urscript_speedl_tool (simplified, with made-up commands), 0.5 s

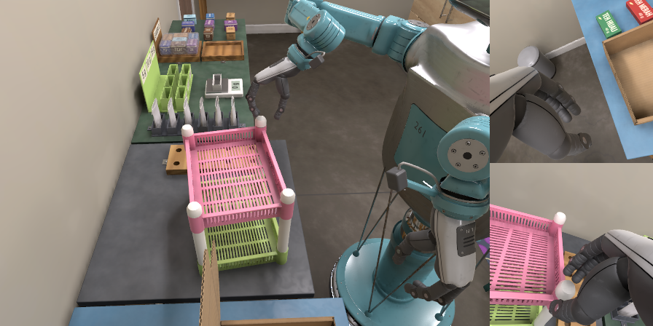R 47 473 696, -8 96 -28, -96 0 29, 37, tips 15 21 124, 21 73 125, 4 73 125. L 245 484 272, -25 93 28, -32 -35 88, 28, tips 15 -26 124, 22 -68 125, 4 -69 125. Base. Camera 742, -1 68 74, 100 1 0

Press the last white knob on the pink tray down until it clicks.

right: speedl(in_tool([-0.004, -0.014, 0.027, 0.00, 0.00, 0.00]), a=5)
right: rq_move(157)
right: set_thumb([0.000, 0.000, 0.000])
right: set_index([0.000, 0.000, 0.000])
right: set_middle([0.000, 0.000, 0.000])
left: speedl(in_tool([0.000, 0.000, 0.000, 0.00, 0.00, 0.00]), a=5)
left: rq_move(181)
left: set_thumb([0.000, 0.000, 0.000])
left: set_index([0.000, 0.000, 0.000])
left: set_middle([0.000, 0.000, 0.000])
set_base([0.000, 0.000, 0.000])
